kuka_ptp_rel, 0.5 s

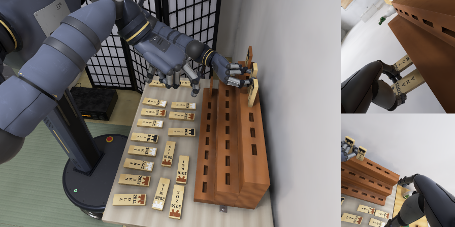R joints 90 37 -69 114 -118 98 -111, 540 -102 1205, 0 -1 -100, 100 0 0, 96, tips 15 -12 123, 24 105 124, 6 106 125, -10 40 67, -21 39 59. L joints 31 31 -39 92 -2 -13 -47, 714 170 1055, 98 20 -2, -20 98 1, 30, tips 15 -25 124, 23 -70 125, 6 -70 125, -10 -43 56, -22 -42 51. Torso joints 787. Base. Camera 708 -489 1585, -27 60 -76, 93 36 -5

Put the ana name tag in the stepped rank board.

L: PTP_REL {A1 -1.21, A2 -0.99, A3 0.73, A4 -1.62, A5 -1.04, A6 1.83, A7 -0.38}
L: GRIP(15.5)
